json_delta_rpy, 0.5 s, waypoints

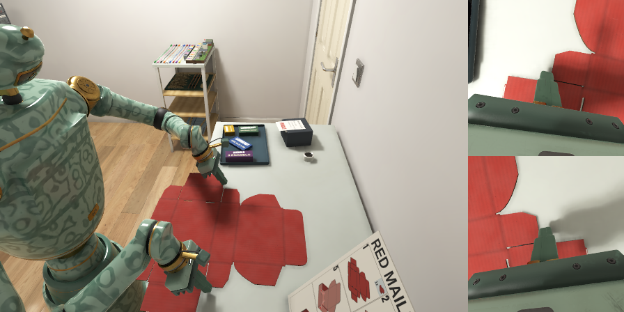R 552 -200 866, 46 0 -89, 1 -100 0, 0. L 544 196 869, 47 0 -88, -1 -100 0, 0. Base. Camera 678 -559 1552, -10 80 -60, 99 10 -3

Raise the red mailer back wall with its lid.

{"right": {"position": {"x": 21.9, "y": -7.9, "z": 8.4}, "rotation": {"roll": 19.3, "pitch": 4.4, "yaw": 3.5}, "grip": 0.01}, "left": {"position": {"x": -66.4, "y": -66.5, "z": 31.1}, "rotation": {"roll": -0.2, "pitch": 9.5, "yaw": -0.1}, "grip": 0.39}, "base": {"forward": 0.1, "left": 0.0, "turn_left": 0.0}}
